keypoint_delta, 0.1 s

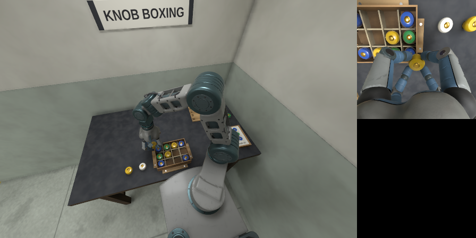R -148 633 332, 1 100 -9, -86 6 51, 34, tips 0 -26 157, 26 0 157, 0 27 157, -27 0 157. Base. Camera 742, 0 77 64, 100 0 0

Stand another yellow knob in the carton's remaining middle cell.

R552501498492498499517499484t500509496i482500492m500482491r518500492 B500500500
